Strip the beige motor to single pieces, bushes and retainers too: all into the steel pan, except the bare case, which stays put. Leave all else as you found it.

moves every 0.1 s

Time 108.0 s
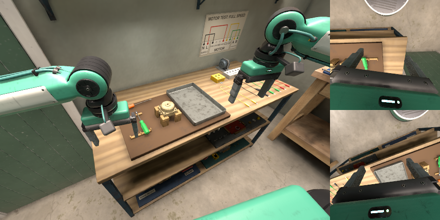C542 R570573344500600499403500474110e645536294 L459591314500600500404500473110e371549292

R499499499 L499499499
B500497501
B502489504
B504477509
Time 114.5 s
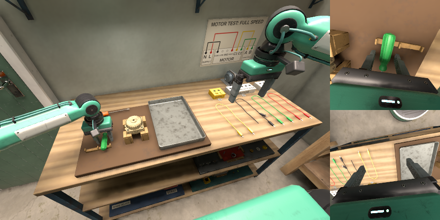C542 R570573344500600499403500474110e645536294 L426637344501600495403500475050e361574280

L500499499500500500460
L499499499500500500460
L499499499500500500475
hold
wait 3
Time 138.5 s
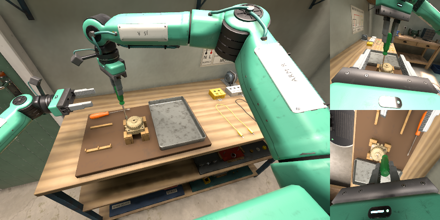C542 R454579361501600500441501581021e544521341 L428581356596500526526500404075e354599253

R501498500500558501500
R502499500500558500500e496489494
R502499500500559500500
R501498500500559501500
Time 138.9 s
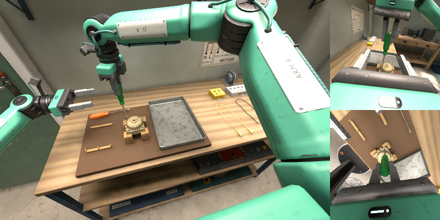C542 R454579362501600499523500597021e543515339 L428581356596500526526500404075e354599253

R502499500500559501500e495488493
R502499500500559500500
R502499500500559500500
R502498500500559500500
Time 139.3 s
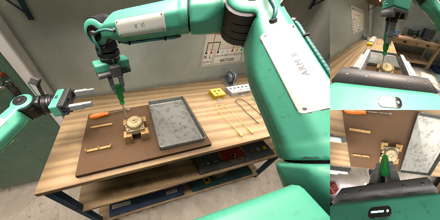C542 R454579362500600499590500544021e542509335 L428581356596500526526500404075e354599253

R503498499500558501500e494485490
R503499499500558501500
R502499499500559500500
R502499499500559500500
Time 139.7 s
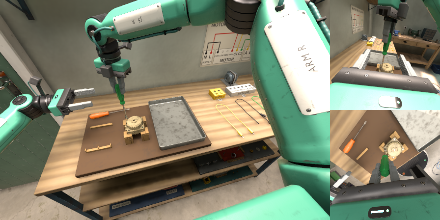C542 R454579362500600500592500460021e540502331 L428581356596500526526500404075e353599253

R502498499500559501500
R503498499500555501500e489485486
R502498499500534500500
R501499499500513500500
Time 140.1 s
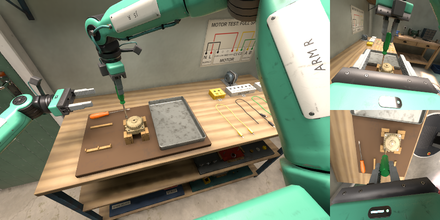C542 R455579362500600500551500414021e537496325 L428581356596499526526500404075e354599253

hold
R502499500
hold
hold
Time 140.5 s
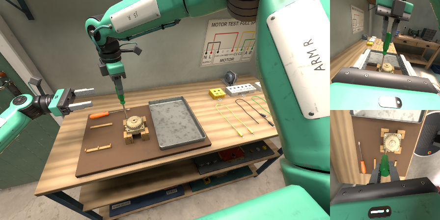C542 R455579362500600500550500413021e537496325 L428581356596500526526500404075e354599253

R501505498500519500500e500507506
R501511498500532500500e497507505
R502509499500504500500e500510507
R501502499500465500500e505515512
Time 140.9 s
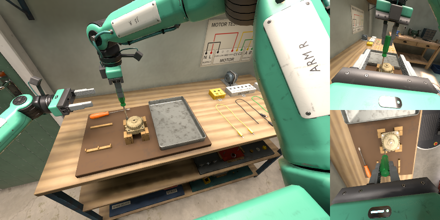C542 R455582362500600500540500408021e537498326 L428581356596500526526500404075e354599253

R501501499500446500500
R501501500500442500500
R501499499500442500500
R500499499499442500500e504519513
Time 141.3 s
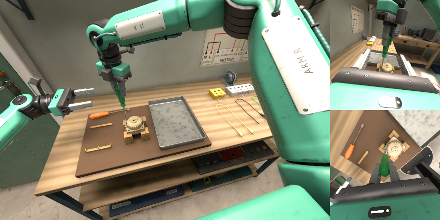C542 R454582362500600500595500469021e541505332 L428581356596500526526500404075e354599253

R500499499499442500500
R500499498500442500500
R500499498500442500500
R500499498499442500500
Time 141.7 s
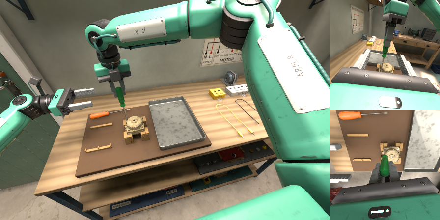C542 R454582362501600500585499552021e542512337 L428581356596500526526500404075e354599253

R501499498499442500500e501516508
R501499498499442500500
R501499497499442500500
R501499497499442500500
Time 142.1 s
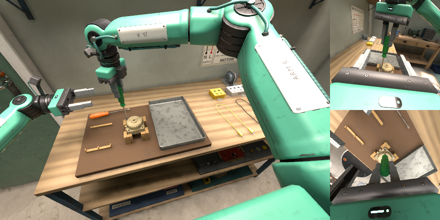C542 R454582362501600501516499599021e543518340 L428581356596500526526500404075e354598253

R501499497499442500500e500513506
R501499498499442500500
R501499497499442500500
R501499497499442500500
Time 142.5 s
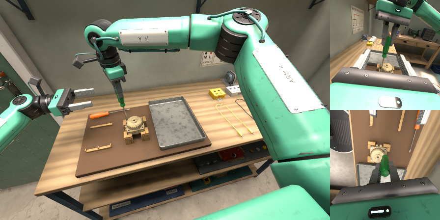C542 R454582361501600502436499577021e544523342 L428581356596500526526500404075e354599253

R501499498499442500500
R501498498499442500500e500512504
R502499498499442500500
R502499498499442500500
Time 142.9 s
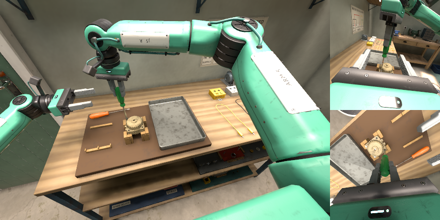C542 R454582361501600502400501502021e545527344 L428581356596500526526500404075e354599253

R502499498499442500500e500511504
R501499499499442500500
R501499499499442500500
R501497499499450500500
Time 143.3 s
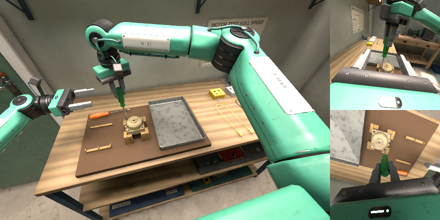C542 R454582361501600502432502427021e545531345 L428581356596500526526500404075e354599253

R501492498499489501500
R501487498499531501500e498491497
R501489499499552501500e498488496
R501495499500556501500e497489496
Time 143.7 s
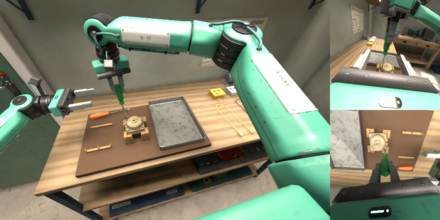C542 R454579361500600501408500462021e545529345 L428581356596499526526500404075e354599253

R501499499500557501500e497491497
R501499499500557500500
R501498499499557500500
R501499500500557501500
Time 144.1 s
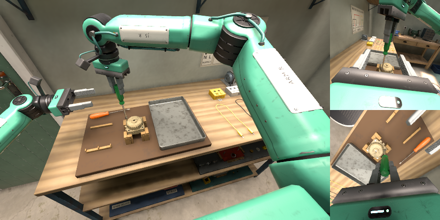C542 R454579361501600500410501543021e545525343 L428581356596500526526500404075e354599253

R501499500500556501500e497490496
R501499500500556500500
R501498500500557500500
R501499499500557501500
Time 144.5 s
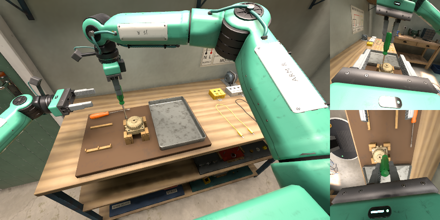C542 R454579361501600500472500596021e544520341 L428581356596500526526500404075e354599253

R501499500500556501500e496490495
R502499500500556500500
R502498500500557500500
R502499500500557501500
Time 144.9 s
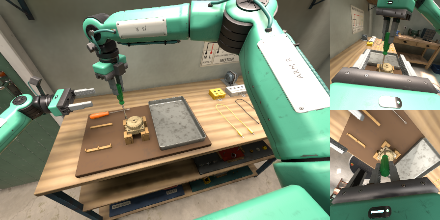C542 R454579362501600499553500585021e543515339 L428581356596500526526500404075e354599253

R502499500500557501500e496487493
R502499500500556500500
R502498499500556500500
R502499499500553500500
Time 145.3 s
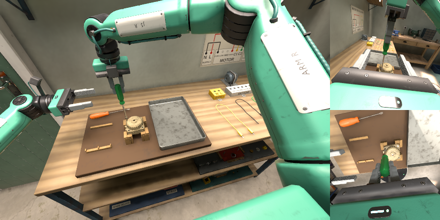C542 R454579362500600499598500519021e542509335 L428581356596500526526500404075e354599253

R502498499500534501500
hold
hold
hold
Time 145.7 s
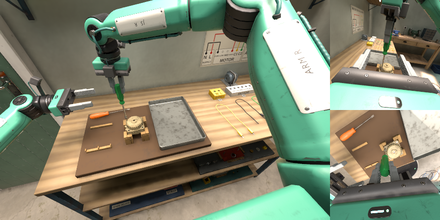C542 R454579362500600499600500499021e542507334 L428581356596500526526500404075e354599253

R503506501500523500500e495497497
R504512501500539500500e493495495
R503509500500509500500e497503501
R501503499500467500500e501513508
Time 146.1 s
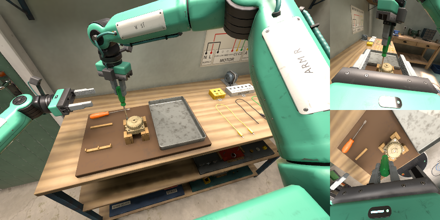C542 R455582362500600500598500480021e541505333 L428581356596499526526500404075e354599253

R501502500500447500500
R500502499500443500500
R500502499500442500500
R500501498500442500500
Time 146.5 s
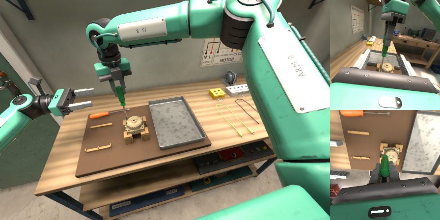C542 R454582363501600500581499559021e543512337 L428581356596500526526500404075e354599253

R501502498499442500500e501517509
R501502498499442500500
R501502498500442500500
R501502498500442500500
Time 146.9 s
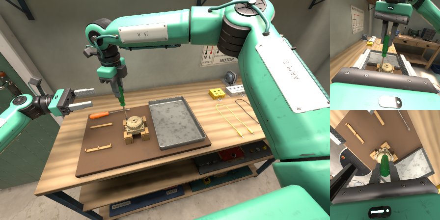C542 R454582362501600501511499599021e544518340 L428581356596500526526500404075e354599253

R502501498499442499500e500515506
R502501498499442499500
R502501498499442499500
R502501498500442500500
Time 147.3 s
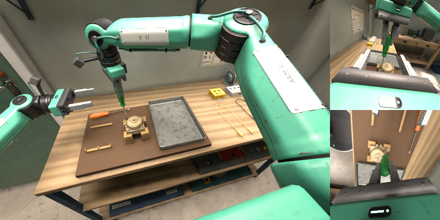C542 R454582362501600501433500575021e545523342 L428581356596500526526500404075e354599253

R502501498500442500500e500512505
R502501499500442500500
R502501499499443499500
R502501499500443499500
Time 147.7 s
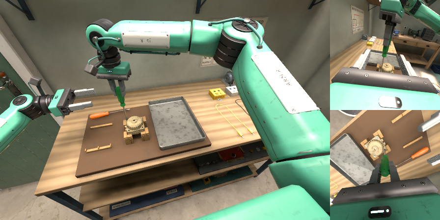C542 R454582362500600501400500501021e545527344 L428581356596500526526500404075e354599253

R502501499500442500500e500510503
R503501499499442500500
R502501499500442500500
R502500499500450500500
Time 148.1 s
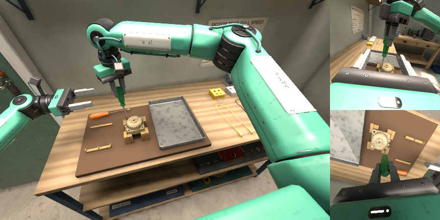C542 R455582362500600501432501427021e546531345 L428581356596500526526500404075e353599253

R501494499499490500500
R501488499499532500500
R501489498500553500500e496487496
R501495498500558500500e497488496
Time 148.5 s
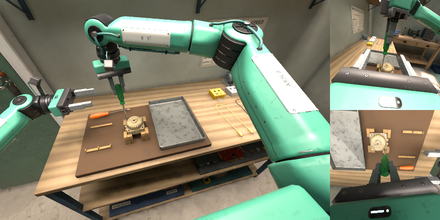C542 R455579361501600501407501464021e546529344 L428581356596500526526500404075e354599253

R501498499500559501500e497489496
R501499500500559501500
R501499500500559501500
R501499500500559501500
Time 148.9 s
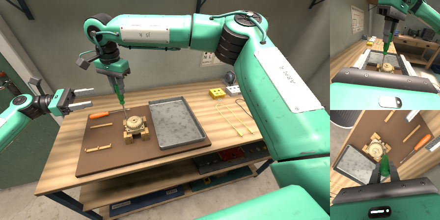C542 R454579362501600501412500548021e545524343 L428581356596500526526500404075e354599253

R501499500500559500500
R501498500500559500500e495489495
R501499499500559501500
R501499500500558501500
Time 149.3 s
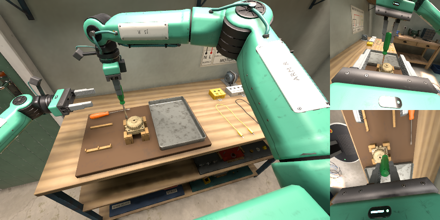C542 R454579362501600500480500598021e544519341 L428581356596500526526500404075e354599253

R502499500500558501500e496489494
R502499500500559500500
R502498500500559500500
R502498500500559501500
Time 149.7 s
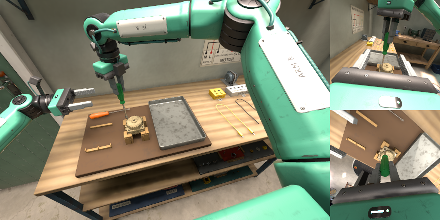C542 R454579362501600500562500578021e543514338 L428581356596499526526500404075e354598253

R502499500500559501500e496487493
R503499499500559501500
R502499499500559500500
R502499499500559500500
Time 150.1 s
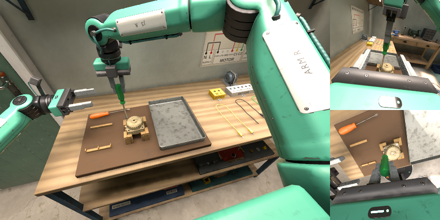C542 R454579362500600500600500503021e542508334 L428581356596500526526500404075e353599253

R502498500500559501500e492485489
R503498500500558501500
R503498499500558501500
R502499499499555501500
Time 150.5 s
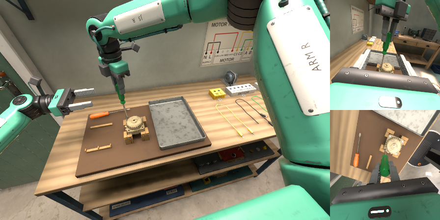C542 R455579362499600500567501426021e540500329 L428581356596500526526500404075e354599253

R502499499499535500500
R502499499500513500500
hold
hold
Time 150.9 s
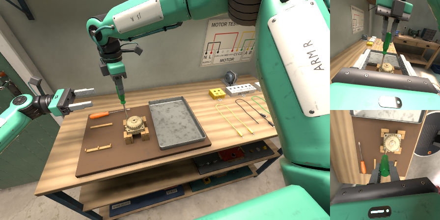C542 R455579362499600500550500413021e539498327 L428581356596500526526500404075e354599253

R501505498500524500500e489496494
R500510498500541500500
R499507498500511500500
R500502499500467500500
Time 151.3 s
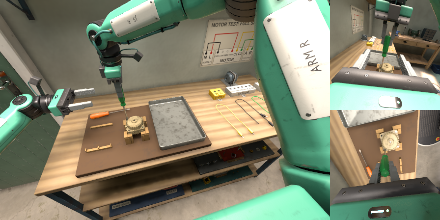C542 R455582362500600500532500405021e536496325 L428581356596499526526500404075e354599254

R502501500500445500500
R502500500500441500500
R501500500500441500500
R500500499500441500500e504520514
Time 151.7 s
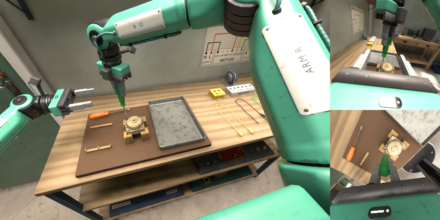C542 R454582362500600500593500462021e540504332 L428581356596500526526500404075e354599253

R500500499500441500500
R500499498500441500500
R500499498500441500500
R500499499499441500500e502517510
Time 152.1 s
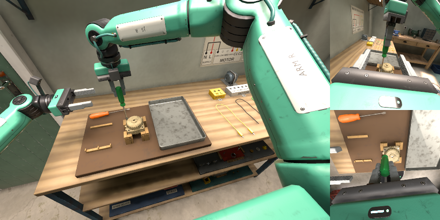C542 R454582362501600500588499547021e542511336 L428581356596500526526500404075e353599253

R500499498499441500500
R500499498500441500500
R501499497500441500500
R501499498499441500500e502516507
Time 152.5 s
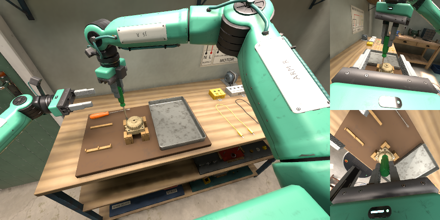C542 R454582362501600501521499598021e543517339 L428581356596500526526500404075e354599253

R501499498499441500500
R501499498499441500500
R501499498499441500500e501514506
R502499498499442500500
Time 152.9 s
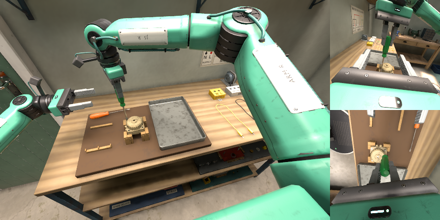C542 R454582362501600501438500579021e544522342 L428581356596500526526500404075e354599253

R502499497499442500500
R502499498499441500500
R501499498499441500500e500513504
R501499498499441500500
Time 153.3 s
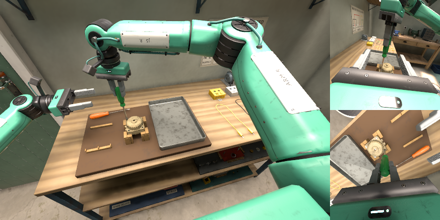C542 R454582361501600501400501504021e545527344 L428581356596500526526500404075e353599253

R501499498499441500500
R502499499499441500500e501510503
R502499499499441501500
R501498499499449501500
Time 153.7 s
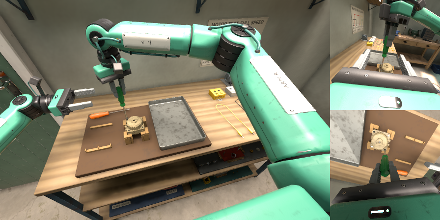C542 R454582362500600501432501427021e546531345 L428581356596500526526500404075e353599253

R501492498499488501500
R500487498499531501500
R501489498500552501500e497487496
R501496499500557500500e497489496
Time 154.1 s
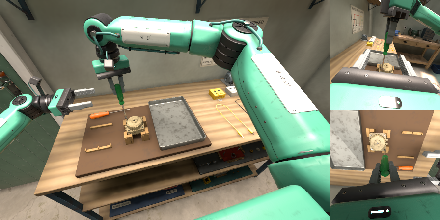C542 R454579361500600501408500462021e545528344 L428581356596500526526500404075e354599253

R501498499500557501500e498489496
R501499500500557501500
R501498500500556500500
R501499499499556500500
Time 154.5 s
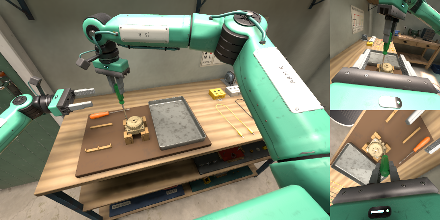C542 R454579361501600500410501543021e545524343 L428581356596500526526500404075e354599253

R501499499500556501500
R501499500500557501500e497489495
R501499500500557501500
R501498500500557500500
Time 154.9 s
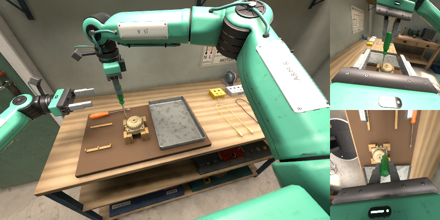C542 R454579362501600500472500596021e544519341 L428581356596500526526500404075e354599253

R501499500500556500500
R502499500500556501500
R502499500500557501500e497488494
R503498500500557500500
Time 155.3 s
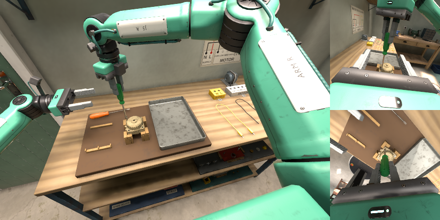C542 R454579362500600500553500585021e543514338 L428581356596500526526500404075e353599253

R502498499500556500500
R502499499500556501500
R502499500500557501500e494487491
R503499500500553500500
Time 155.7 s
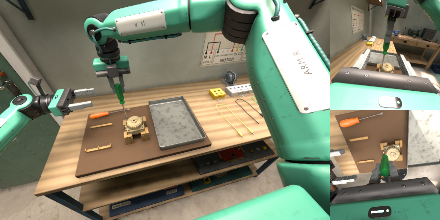C542 R454579362500600500598500518021e542508335 L428581356596500526526500404075e354598253

R502498499500533500500
R501498499500512500500
hold
hold
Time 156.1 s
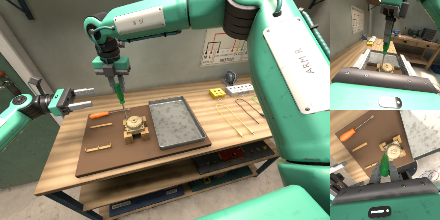C542 R454578362500600499600500499021e541506333 L428581356596500526526500404075e354598253

R502506499500523501500
R503512499500538501500
R503509500500509500500
R501502500500468500500
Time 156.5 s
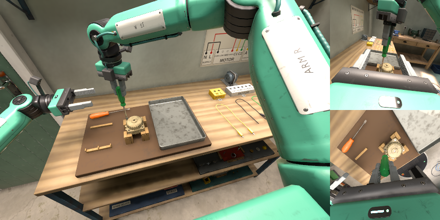C542 R455582362500600499598500481021e541505333 L428581356596499526526500404075e354598253

R500500500500448500500e502516510
R501500499500444500500
R500498498500443500500
R500499498501443500500
